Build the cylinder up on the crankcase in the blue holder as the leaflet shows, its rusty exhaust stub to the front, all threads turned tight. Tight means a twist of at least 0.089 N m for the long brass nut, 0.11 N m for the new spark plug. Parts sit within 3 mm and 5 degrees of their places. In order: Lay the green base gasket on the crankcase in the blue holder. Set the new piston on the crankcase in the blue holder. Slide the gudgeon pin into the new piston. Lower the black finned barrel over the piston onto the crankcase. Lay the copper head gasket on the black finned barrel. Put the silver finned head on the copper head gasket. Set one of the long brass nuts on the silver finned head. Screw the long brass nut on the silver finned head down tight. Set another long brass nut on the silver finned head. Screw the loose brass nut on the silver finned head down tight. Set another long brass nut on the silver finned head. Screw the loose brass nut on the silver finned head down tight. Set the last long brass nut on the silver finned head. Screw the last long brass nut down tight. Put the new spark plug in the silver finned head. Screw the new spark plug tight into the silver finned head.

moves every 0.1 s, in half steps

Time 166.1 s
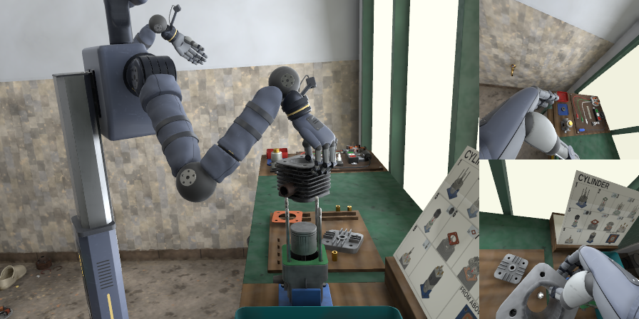C515 R542576502492595529576524440019t515530624i516564625m503563625r487560621l472560609e468577486 L458509719582555483502468405096t515512623i521394624m504394625r487393622l472396602e358527715

R482422428503536503500e487408413
R480424429503536503500e480408423
R479426431503536503500e477410435
R479430431503536503500e477414445
R479436431503536503500e474422455
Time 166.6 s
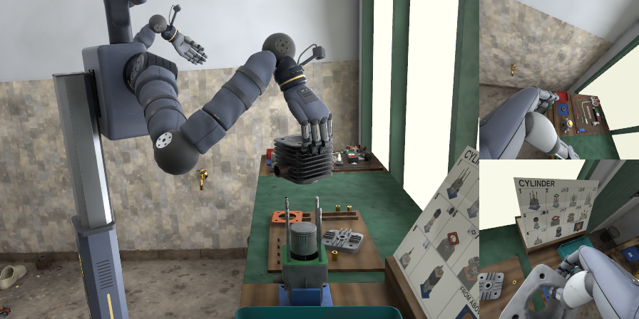C515 R537558483502595531552526418019t514530624i518564625m505564625r487562622l472560609e461553467 L458509718582555483502468405096t515512623i521394624m504394625r487393622l472396602e358527715

R478442433504536502500e472432465
R477448435504538502500e471438472 Le504504502
R474458436504538502500e471450478
R472468437504536502500e470464484
R471488438504536502500e469482490
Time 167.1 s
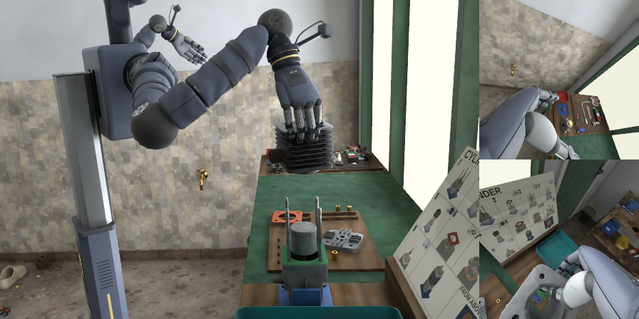C515 R532548465512595530521527406019t514530624i518564625m505564625r487562622l472560609e453538460 L458509719582555483502468405096t515512623i521394624m504394625r487393622l472396602e358527715

R472512441504536502500e469500495
R474534451504532500500e468514498
R478552466504524500500e464522501
R484552482502514501500e472520503
R490536493t505542478i501473489m500487495e480522504
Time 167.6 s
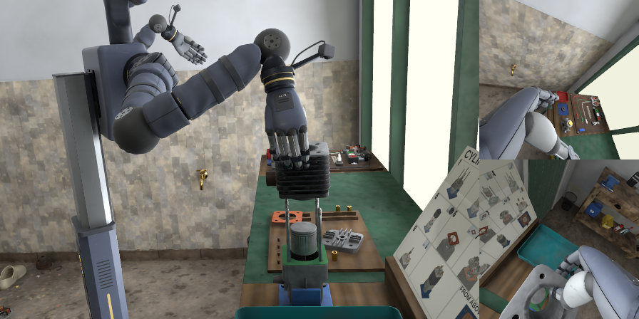C515 R526558454519594528497529404020t514529624i518564625m505564625r487562622l472560609e445541459 L458509718582555483502468405096t515512623i521394624m504394625r487393622l472396602e358527715

R495516502e496518505
Ri499475490
R497492503t506544477i493482493m500488495l501498499
Rt508545477i492485494
Rt509545477i493483493
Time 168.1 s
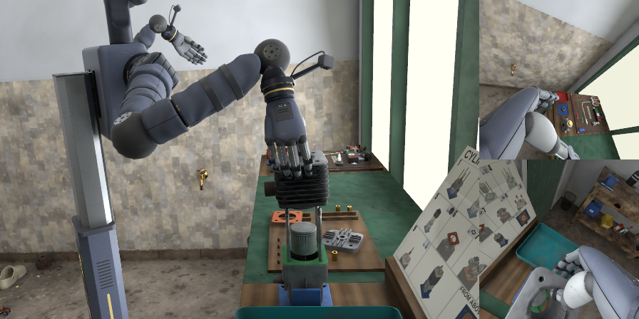C515 R526563453519595526496528404020t512528624i524562626m504564625r487563622l472559609e444543460 L458509719582555483502468405096t515512623i521394624m504394625r487393622l472396602e358527715

Ri496478491l501499500
Ri497476490
R496488505
Rt508543477i499474489
R496488505
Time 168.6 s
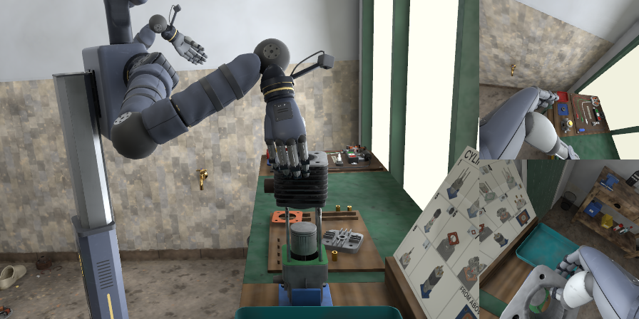C515 R526563453519595527496528404020t513529624i520564626m504563625r487562621l473558609e444543460 L458509718582555483502468405096t515512623i521394624m504394625r487393622l472396602e358527715

hold
hold
R498494499503498497500
R500496500502494496500
R500496500499494497500
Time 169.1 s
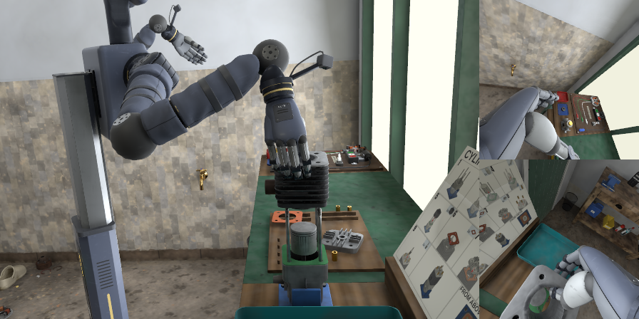C515 R526563453519594527499527404020t514529624i522564626m504563625r487562621l473558609e443544460 L458509718582555483502468405096t515512623i521394624m504394625r487393622l472396602e358527715

R497494501499494497500
R497496501503496499500
R497498501
R497498501t509544477
R497498501
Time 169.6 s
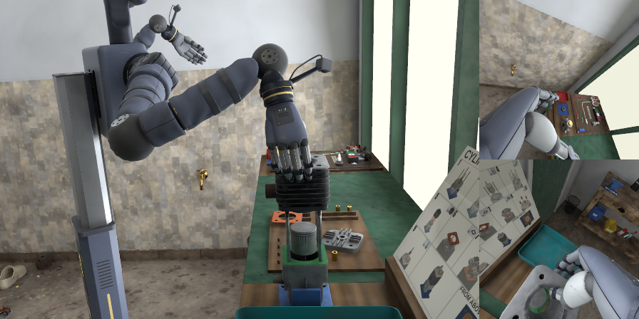C515 R526565453519595526502526403020t514529624i522564626m504563625r487562621l473558609e442544460 L458509718582555483502468405096t515512623i521394624m504394625r487393622l472396602e358527715

R497500503
R497500503
R497496503505500498500
hold
hold
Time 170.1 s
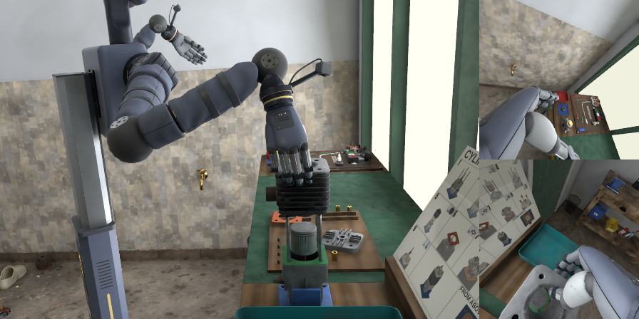C515 R527567453520594527502527404020t515529624i522564626m504563625r487561621l473558609e441545460 L458509718582555483502468405096t515512623i521394624m504394625r487393622l472396602e358527715

R497506503
R497522503
R495534502e495530511
R497538503
R497540503
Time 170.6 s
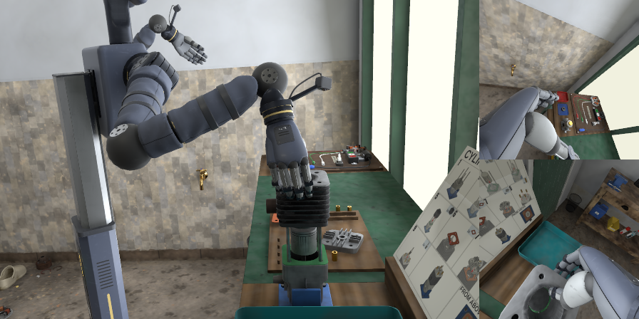C515 R526575453520594527502527404020t515529624i522564626m504563625r487562621l473558609e440550462 L458509718582555483502468405096t515512623i521394624m504394625r487393622l472396602e358527715

R497538503
R497538503
R497538503
R497536503
R497534503
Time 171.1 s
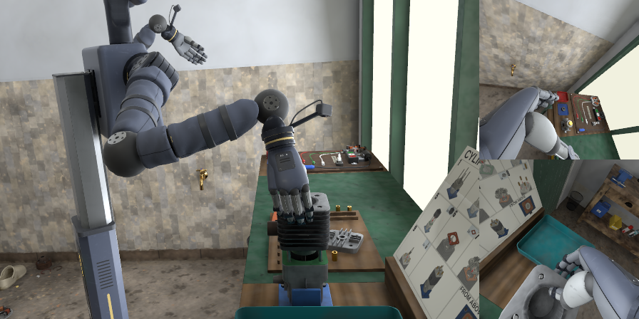C515 R526588453520594527502527404020t515529624i522564626m504563625r487561621l473558609e437554464 L458509718582555483502468405096t515512623i521394624m504394625r487393622l472396602e358527715

R497524503
R497516503
R497510503e503518508
R497506503t509544476m500489496e504522511
R497500503e503514508
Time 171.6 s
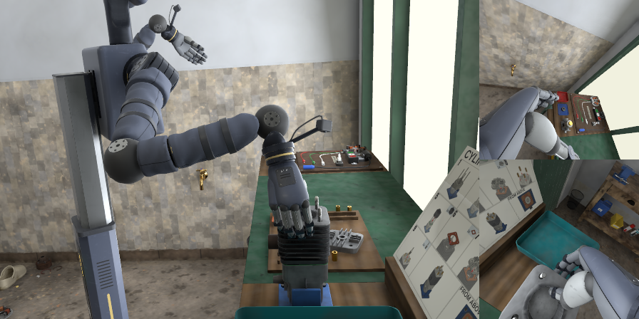C515 R526595453520594527502527404020t515529624i522564626m504563625r487561621l473558609e436558466 L458509718582555483502468405096t515512623i521394624m504394625r487393622l472396602e358527715

hold
hold
hold
R498500504502502501500t505524491i499486495m501494498r500497499
Rt499500500i500499500m500499500r500500501
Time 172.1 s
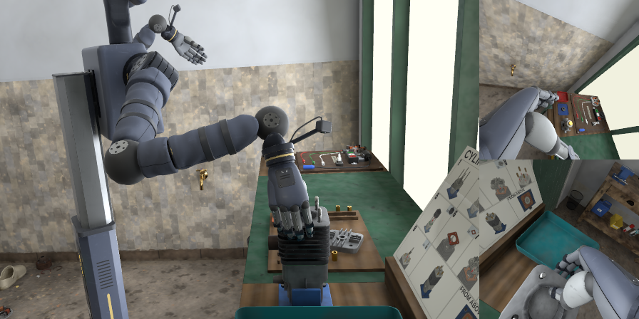C515 R526595453520595526501526403020t515529624i522564626m504564625r487562621l473558609e436559466 L458509719582554483502468405096t515512623i521394624m504394625r487393622l472396602e358527715

R498498504502500501500t500499500i500502500m500502500r500502500l500502500
Rt500498500i500503500m500503500r500503500l500503500
Rt500497500i500503500m500503500r500504499l500505500
Rt500492500i500506500m500507500r500506500l499512500
Rt500490499i499511499m500513499r500511500l499515501
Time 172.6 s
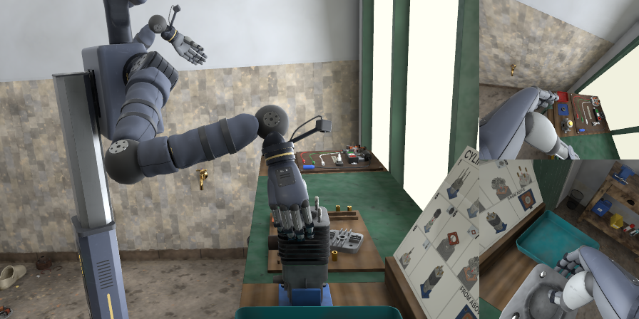C515 R526595454520594526502527404034t514522625i522571626m503571625r487568621l472568609e437558466 L458509719582554483502468405096t515512623i521394624m504394625r487393622l472396602e358527715

Rt501493499i499508499m500509499r501509500l500513500
Rt501498500i499503500m501502500
Ri500499500
R500492500i500498500l500501500
R500476500
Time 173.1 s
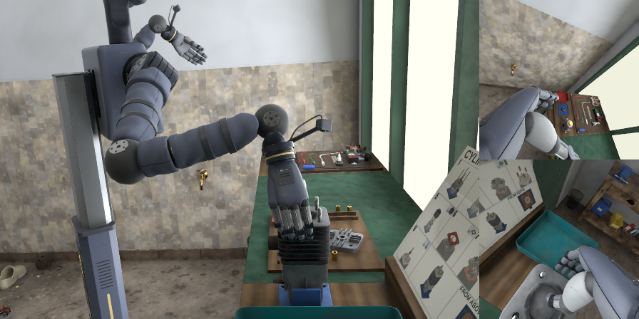C515 R526594453520594527502527404043t515518624i521576625m504575625r488576621l472578609e437558466 L458509719582554483502468405096t515512623i521394624m504394625r487393622l472396602e358527715

R500462500
R500452500
R500454500
R500466500
R500480500
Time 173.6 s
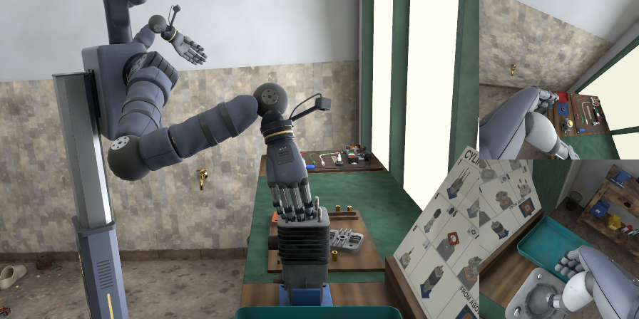C515 R526583453520594527501527404042t515518624i521575625m504575625r488576621l472578609e439556465 L458509719582554483502468405096t515512623i521394624m504394625r487393622l472396602e358527715

hold
R500498500 L500500500
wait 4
R502502496
hold
hold
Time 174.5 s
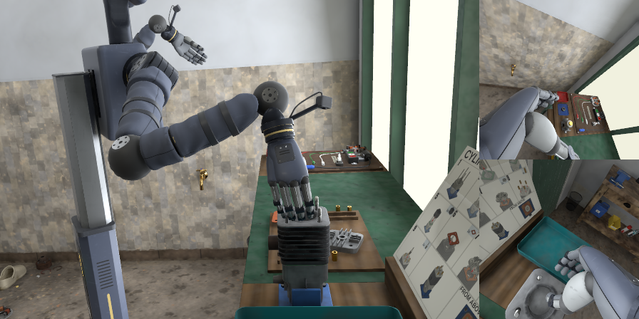C515 R526583453520594527502527404042t515518624i521575625m504575625r488576621l472578609e439556465 L458509719582554483502468405096t515512623i521394624m504394625r487393622l472396602e358527715

hold
R500500500t500499500i500502500m500498499
Rt499491501i498511502m500486492r500492498l501497500
Rt499480501i496522501m501472474r501477485l504480495
Rt500474499i495523499m501472462r502465461l506464478
Rt501479497i496517496m502486464r502475453l505467461
Rm501498479r501490464l502483461
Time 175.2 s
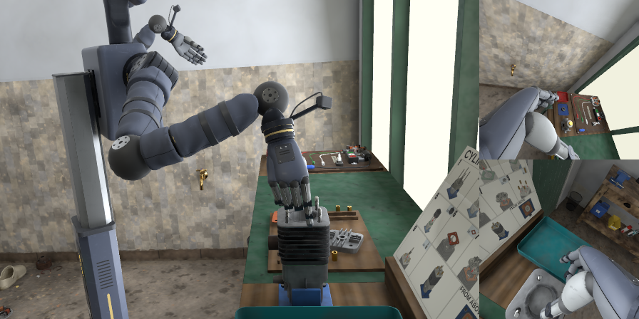C515 R526583453520594527502527404065t515492624i516601625m506544586r489540583l478541586e439556465 L458509719582554483502468405096t515512623i521394624m504394625r487393622l472396602e358527715

Rm501498491l500497476
Rm500499495r500500495l501500492
Rm500499496r500500498l501500498
Rl501500498
hold
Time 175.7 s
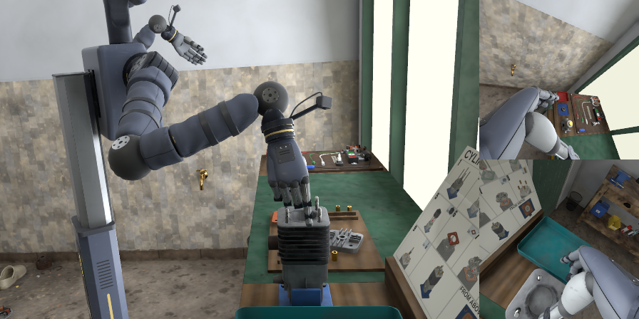C515 R526583453520594527502527404070t515488623i515601625m506543574r490540566l479538562e439556465 L458509719582554483502468405096t515512623i521394624m504394625r487393622l472396602e358527715

R501494503498500499500t500513501i500495500l500501498
R503482512494500499500t500516500i500489500e502488495
R505470527486496498500t500516496
R505468542476492496500t500513489i500495498
R506476555469488495500t500512484i500492487
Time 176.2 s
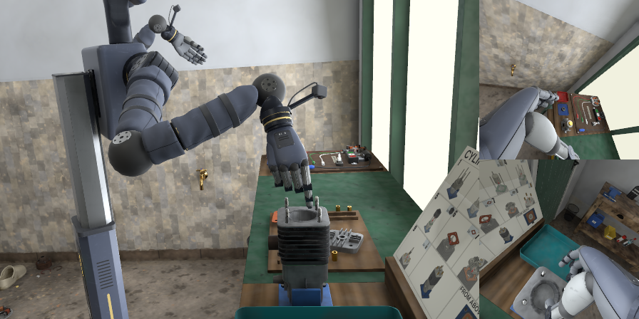C515 R528577459521597514506513401041t516510616i515589625m506543574r490540566l479539560e440554464 L458509719582554483502468405096t515512623i521394624m504394625r487393622l472396602e358527715

R506488564469486495500t501511487i501489482
R505498571470484493500t501511493i501491485e510480492
R503508576470482493500t500503498i501491493
R502518582473480492500t500504500i500497499e522498501
R502528591476478491500t500502500i501495500e530504503
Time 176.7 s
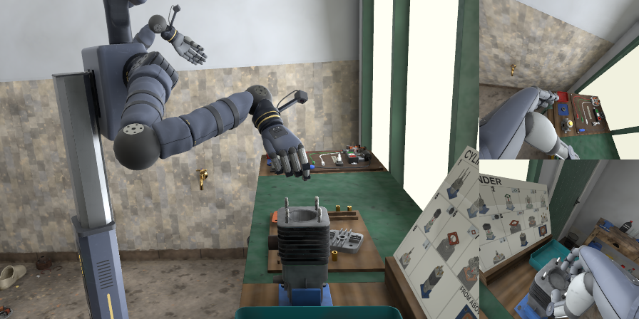C515 R529579479528596491522484404023t517521607i516574608m506543574r490540566l479539560e444550462 L458509719582554483502468405096t515512623i521394624m504394625r487393622l472396602e358527715

R501534595478476490500e540488499
R500540597482474492500i500497500e556474497
R499544594485474493500t500501499i500496498m500500499r500501499l500500499
R499544590492474494500t500499500i500499500m500501500r500501500
R499546585495474496500t500502499i500497499m500500499
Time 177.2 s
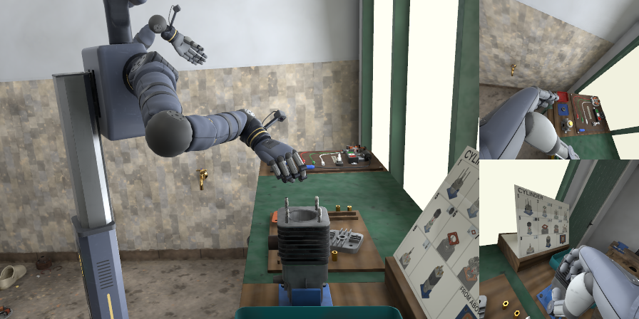C515 R529590504538591485542468415019t517523606i517569607m506544574r490541566l478539559e460544463 L458509719582554483502468405096t515512623i521394624m504394625r487393622l472396602e358527715

R497546580496474498500t500501500i500502501m500500501e554516522
R495548579499474502500e515568531
R494552585503472503500t500499501e499586537
R495554588503470503500
R495556588504468506500
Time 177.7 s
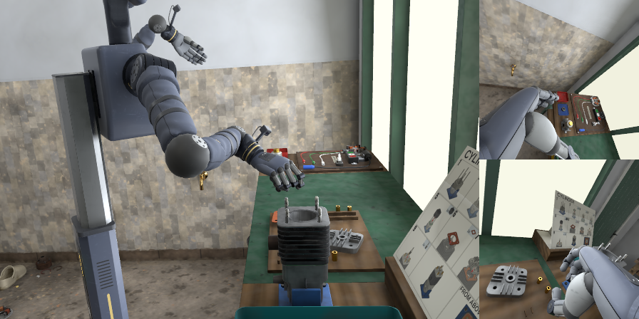C515 R529603527540591494562468429019t517523607i517571608m506544575r490541566l478539559e467559471 L458509719582554483502468405096t515512623i521394624m504394625r487393622l472396602e358527715

R495558588504468511500
R493556587503470512500
R492556586503470512500e507544538
R492556584502468514500
R492556584503468517500
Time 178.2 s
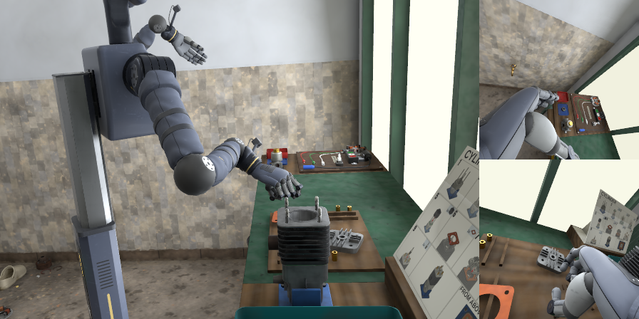C515 R527618552529596506584478450019t517523607i517571608m506544575r490541566l478539559e469573482 L458509719582554483502468405096t515512623i521394624m504394625r487393622l472396602e358527715

R489554583502468521500
R488552580497470521500
R487550577495472520500
R485548577495472520500e519526550
R480542568495476520500e520522547 Le504504502
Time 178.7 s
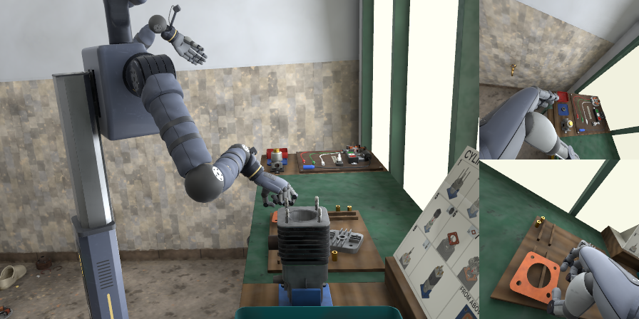C515 R522632573508599508597494475019t517523607i517571608m506544575r490541566l478539559e472582496 L458509719582554483502468405096t515512623i521394624m504394625r487393622l472396602e358527715

R480532554494480517500
R485528533495488511500
R492524514498496505500
R497514503
R498504499
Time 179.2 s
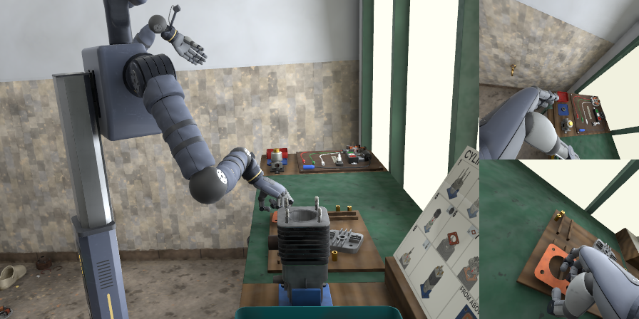C515 R519638579501600505598500482019t517523607i517571608m506544575r490541566l478539559e474586503 L458509719582554483502468405096t515512623i521394624m504394625r487393622l472396602e358527715

hold
R500500500
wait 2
R500514500
R500526500501500498500
R498526499
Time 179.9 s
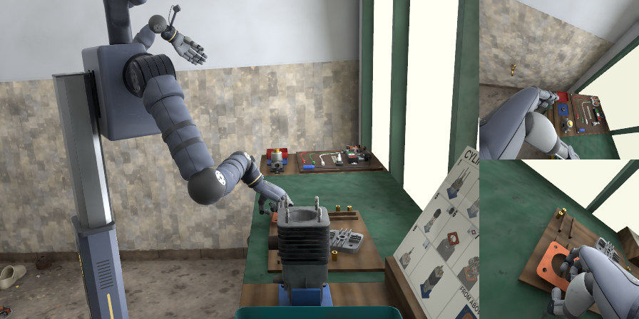C515 R519642580501600505598500482019t517523607i517571608m506544575r490541566l478539559e473587503 L458509719582554483502468405096t515512623i521394624m504394625r487393622l472396602e358527715

R500518500
R501510498
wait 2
R500500500
hold
R499500502e474514508
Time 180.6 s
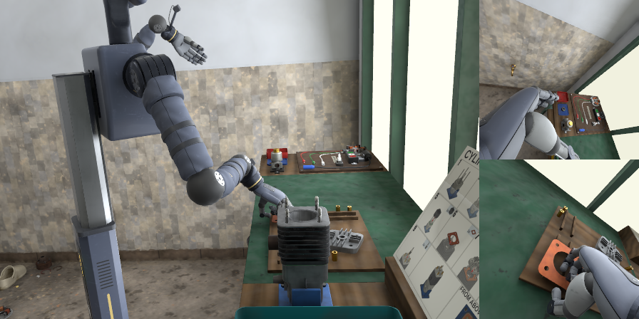C515 R519644579501600506598500482019t517523607i517571608m506544575r490541566l478539559e472587503 L458509719582554483502468405096t515512623i521394624m504394625r487393622l472396602e358527715

Re444530516
Re430536523
Re428534529
Re427532535
Re426530541
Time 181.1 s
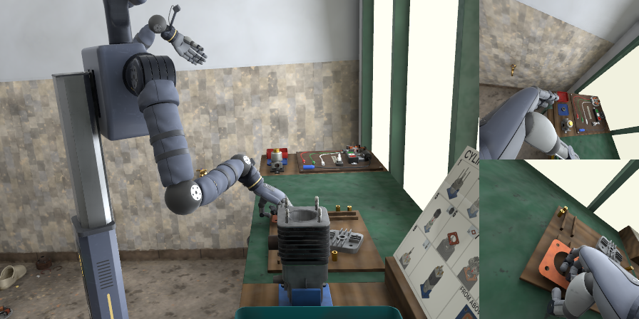C515 R519644580501600506598500482019t517523607i517571608m506544575r490541566l478539559e455596510 L458509719582554483502468405096t515512623i521394624m504394625r487393622l472396602e358527715

Re426526547
Re427520555
Re431516561
Re447510548
hold
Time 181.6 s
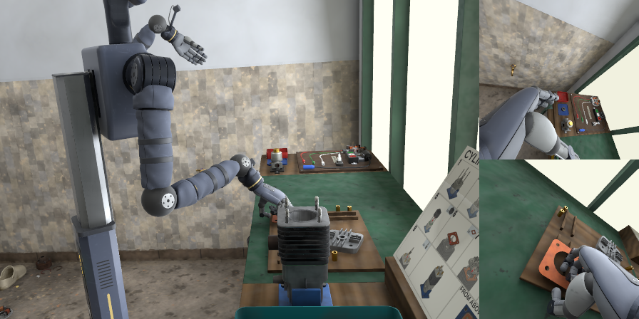C515 R519644580501600506598500482019t517523607i517571608m506544575r490541566l478539559e437601524 L458509719582554483502468405096t515512623i521394624m504394625r487393622l472396602e358527715

hold
hold
Rt500505500i500495500
hold
Rt501504500i501495500
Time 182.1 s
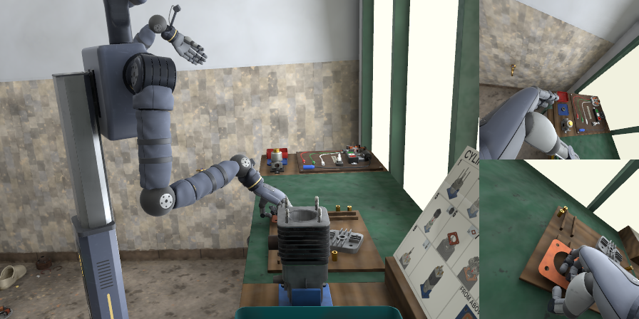C515 R519644579501600506598500482014t517527607i517567608m506544575r490541566l478539559e436601524 L458509719582554483502468405096t515512623i521394624m504394625r487393622l472396602e358527715

Ri501495500
Rt501501500i501495500
R501500498t500502500i500495500
Rt500503500i500495500
Rt500504500i501495500
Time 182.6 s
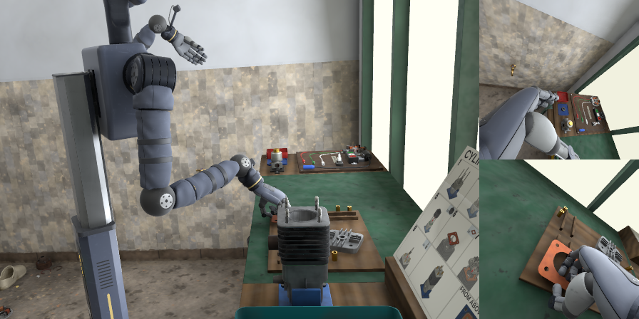C515 R519644579501600506598500482008t518530607i518561608m506544575r490541566l478539559e436601524 L458509719582554483502468405096t515512623i521394624m504394625r487393622l472396602e358527715

Rt500503498i501496498m500500499
Rt501510494i502490493m500500497r500500497l501500498
Rt501514492i502486491
Rt501510495i502490495m500500497r500500497l501500497
Rt501506497i501493497m500500497r500500497
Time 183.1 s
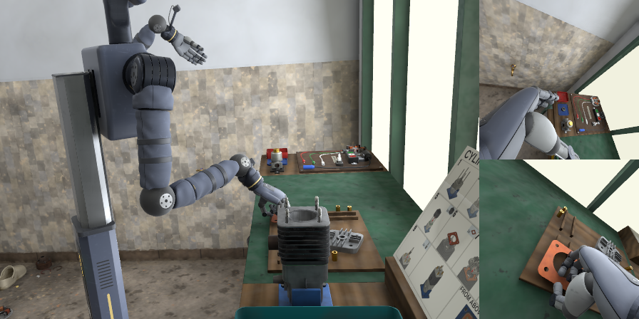C515 R519644579502600506598500482004t518532606i519559607m506544571r490541563l479539557e436601524 L458509719582554483502468405096t515512623i521394624m504394625r487393622l472396602e358527715

Rt500503498i500496498m500500497l500500498
Rt500500499i500498499r500501498l500501499
hold
R500500500m500500501r500500501l500500501
R500490500
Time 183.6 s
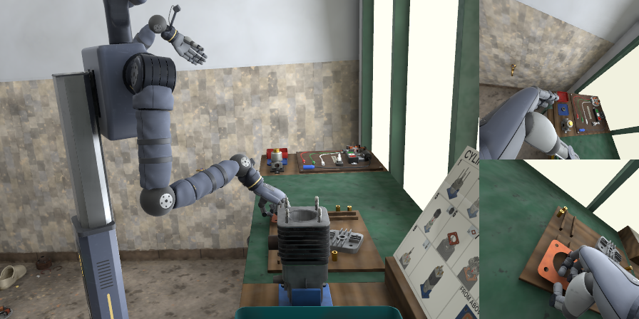C515 R519644579501600505598500482005t518532606i519559607m506544569r490541561l478540556e436601524 L458509719582554483502468405096t515512623i521394624m504394625r487393622l472396602e358527715

R500478500e513500491
R500472500e521498483
R508472493m500500501e522496481
R524466476501500498500e523494479
R538458460501500494500e515494476
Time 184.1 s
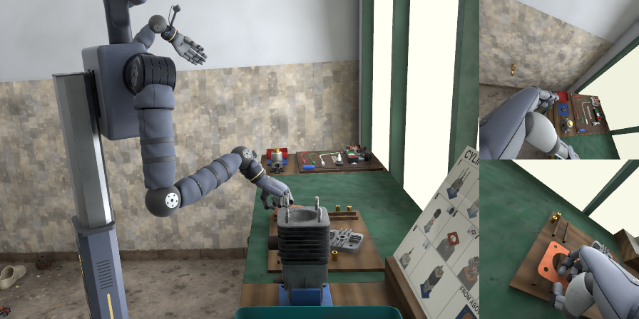C515 R522635576503600506598499482005t517532605i519559608m506544570r490541562l478540556e441600520 L458509719582554483502468405096t515512623i521394624m504394625r487393622l472396602e358527715

R543450440501500489500e508492468
R538442425499498488500
R531440417497498488500
R524440414497500488500
R517440413496500489500
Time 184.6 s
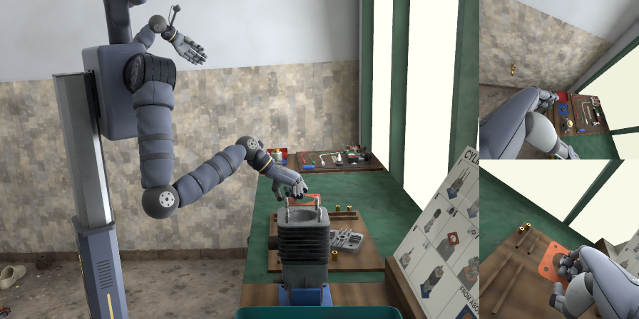C515 R532620555513599504598488483005t517532605i519559608m506544570r490541562l478540556e442596507 L458509719582554483502468405096t515512623i521394624m504394625r487393622l472396602e358527715

R511440413496498489500
R508442411493498490500
R504444409493498492500e487454428
R499444410492498494500
R498446409493498497500
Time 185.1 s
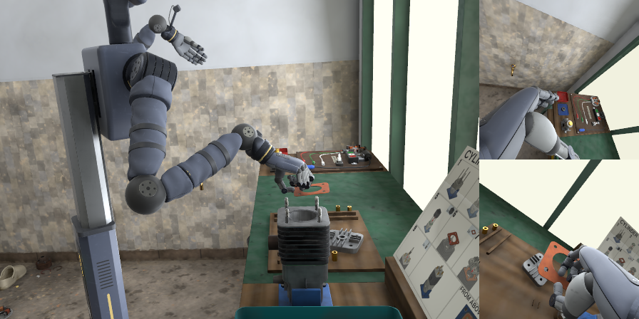C515 R533604530520598499597480486005t517532605i519559608m506544570r490541562l478540556e438585488 L458509719582554483502468405096t515512623i521394624m504394625r487393622l472396602e358527715

R496448408492498499500
R493448409493498501500
R489450407495498502500
R488452405494498504500
R487454404496498505500
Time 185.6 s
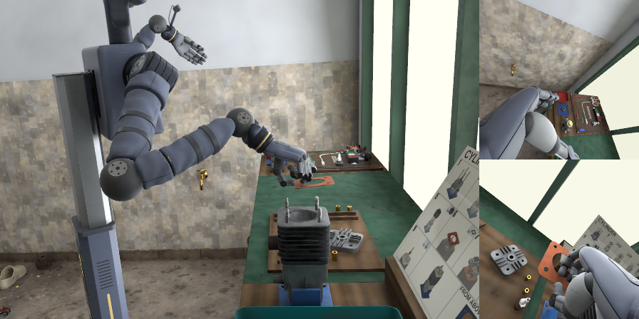C515 R530591505518598494598481490005t517532605i519559608m506544570r490541562l478540556e429571475 L458509719582554483502468405096t515512623i521394624m504394625r487393622l472396602e358527715

R485456403499500506500
R481458401500500509500e470470484
R479462401504498511500e480494500
R475470401508498512500e487502505
R471480403509498513500e490496502
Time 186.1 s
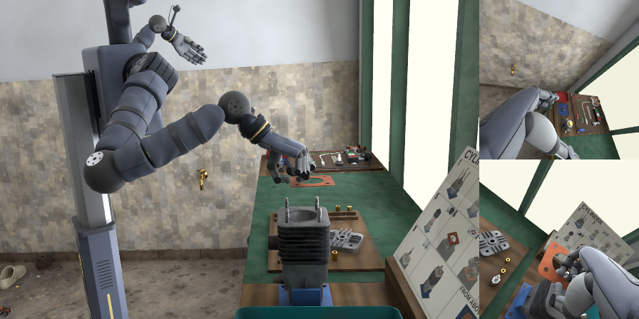C515 R524581478509600498599491491005t517532605i519559608m506544570r490541562l478540556e422565472 L458509719582554483502468405096t515512623i521394624m504394625r487393622l472396602e358527715

R469494413511498514500e498508505
R471508429512498512500e501512507
R479516455509498509500
R486516478505500504500
R493508492
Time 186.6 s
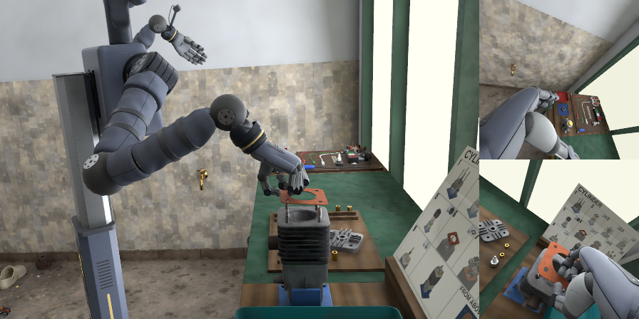C515 R518584465501600507600500492005t517532605i519559608m506544570r490541562l478540556e421566473 L458509719582554483502468405096t515512623i521394624m504394625r487393622l472396602e358527715

R496502498
R500500500500500500500t501500501i500497498
R500500500
hold
R500500500
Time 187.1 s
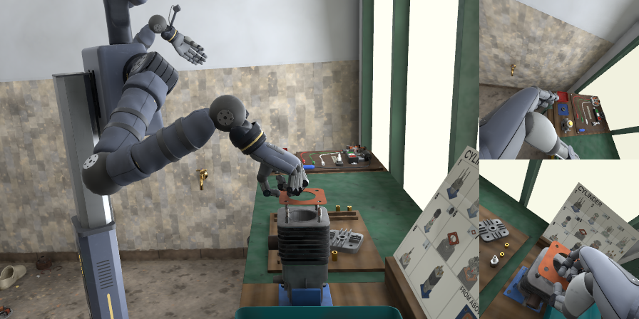C515 R518584465501600507600500492005t518532606i518559608m506544570r490541562l478540556e421566473 L458509719582554483502468405096t515512623i521394624m504394625r487393622l472396602e358527715

R499506502500500496500
R499512502500502491500
R499514502500502491500
R500512500499502493500
R502510501
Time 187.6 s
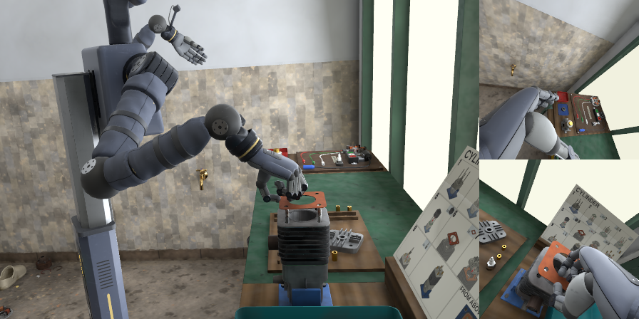C515 R518587465507600506599494490005t518532606i518559608m506544570r490541562l478540556e418569477 L458509719582554483502468405096t515512623i521394624m504394625r487393622l472396602e358527715

R502510501501500498500
R500508500
R498508499
R500512500
R500510500
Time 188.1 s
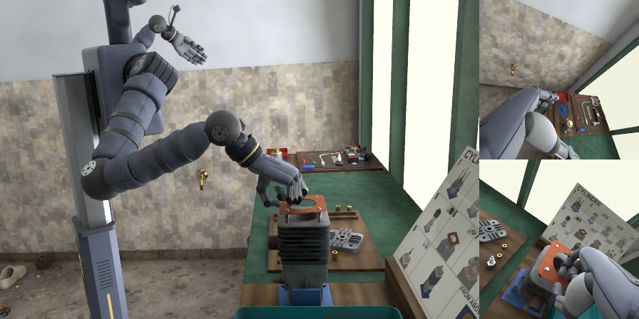C515 R518589465507600507599494491005t518532606i518559607m506544570r490541562l478540556e418571478 L458509719582554483502468405096t515512623i521394624m504394625r487393622l472396602e358527715

R500504500
hold
hold
hold
R500508500
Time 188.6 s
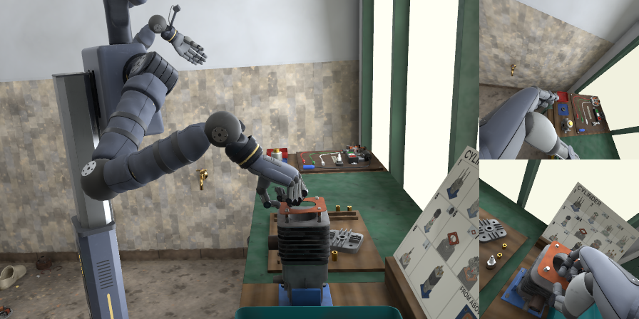C515 R518590465507600507599493491005t518531607i518559608m506544570r490541562l478540556e418571478 L458509719582554483502468405096t515512623i521394624m504394625r487393622l472396602e358527715

R500516500
R500518500t501501499
R500514500
R500512500
R500514500r500500501
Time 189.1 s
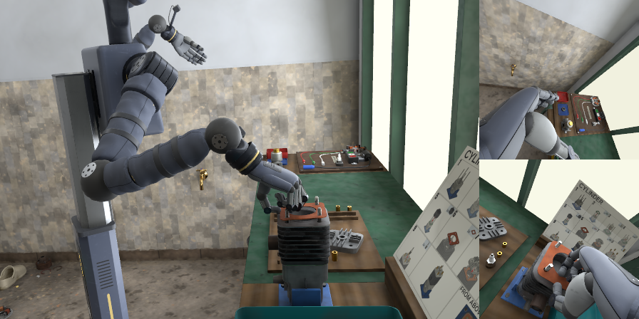C515 R518593465508600506599493491005t518532606i518559608m506544570r490541561l478540556e417572479 L457509719582554483502468405096t515512623i521394624m504394625r487393622l472396602e358527715

hold
hold
hold
Ri500498499r500500501
Rt501500500i500499500
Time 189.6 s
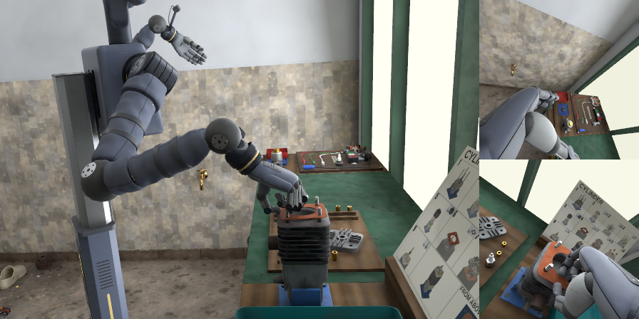C515 R518593465508600505599493491005t518532606i518560608m506544570r490541561l478540556e417572479 L457509719582554483502468405096t515512623i521394624m504394625r487393622l472396602e358527715

Rt500498500i500502500
Rt500496501i500503500
Rt499495500i499505499r500500501
Rt499495500i499507500m500500501r500500502l500500501
Ri499506500m500500502r500499503l500500502
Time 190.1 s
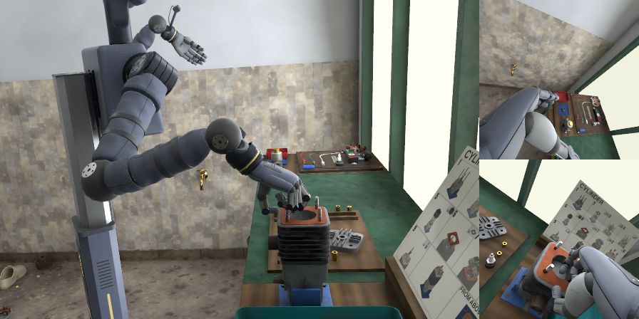C515 R518593465508600505599493491014t518526607i517566608m506544571r490541561l478539557e417572480 L457509719582554483502468405096t515512623i521394624m504394625r487393622l472396602e358527715

Rm500500503r500498504
Rr500498505
Rt500501500r500500504l501500501
R500502496m500500501r500500505l501500501
R500486496
R499466493r499501504l500500501 L502498495
